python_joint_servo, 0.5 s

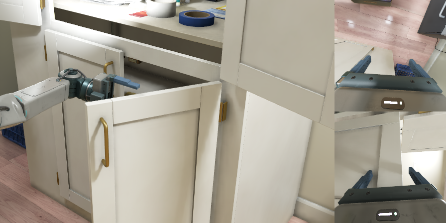R joints -14 30 101 -54 -88 4, 389 -626 876, 12 -98 -13, 2 -12 99, 105. L joints 21 0 76 0 -97 0, 599 240 737, 0 0 -100, 0 100 0, 110. Torso joints 798. Camera -563 -1242 1406, 80 42 -44, 48 -88 3
right.servo_j([-0.240, 0.524, 1.762, -0.940, -1.533, 0.070])
right.gripper.move(0.105)
left.servo_j([0.372, 0.000, 1.320, -0.001, -1.692, 0.000])
left.gripper.move(0.110)
torso.move(0.798)

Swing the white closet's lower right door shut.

right.servo_j([-0.101, 0.630, 1.483, -0.895, -1.487, 0.164])
right.gripper.move(0.093)
